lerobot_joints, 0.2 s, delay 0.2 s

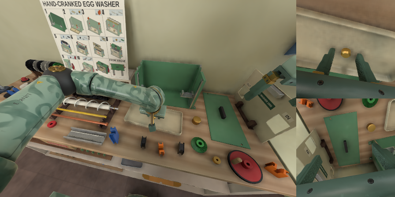R joints 131 64 -92 116 145 -123 95, 468 -303 250, 18 0 -98, 1 100 0, 110. L joints 100 22 -101 111 90 -94 117, 505 43 20, 34 -3 -94, 8 100 0, 46. Torso joints 219. Base. Head 11 45. Camera 200 15 455, 69 13 -71, 19 -98 0
{"right_j1.pos": 131.4, "right_j2.pos": 64.2, "right_j3.pos": -92.3, "right_j4.pos": 115.8, "right_j5.pos": 145.4, "right_j6.pos": -122.6, "right_j7.pos": 95.2, "right_grip.pos": 100, "left_j1.pos": 99.9, "left_j2.pos": 22.0, "left_j3.pos": -101.0, "left_j4.pos": 110.5, "left_j5.pos": 90.2, "left_j6.pos": -93.7, "left_j7.pos": 116.7, "left_grip.pos": 42, "t1.pos": 219.3, "forward.pos": 0.0, "left.pos": 0.0, "turn_left.pos": 0.0, "pan.pos": 10.9, "tilt.pos": 44.9}

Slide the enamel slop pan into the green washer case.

{"right_j1.pos": 131.3, "right_j2.pos": 64.2, "right_j3.pos": -92.3, "right_j4.pos": 115.8, "right_j5.pos": 145.4, "right_j6.pos": -122.6, "right_j7.pos": 95.2, "right_grip.pos": 100, "left_j1.pos": 99.9, "left_j2.pos": 22.1, "left_j3.pos": -101.1, "left_j4.pos": 110.7, "left_j5.pos": 90.1, "left_j6.pos": -93.7, "left_j7.pos": 116.7, "left_grip.pos": 6, "t1.pos": 219.3, "forward.pos": -0.1, "left.pos": 0.0, "turn_left.pos": 0.0, "pan.pos": 10.9, "tilt.pos": 45.0}
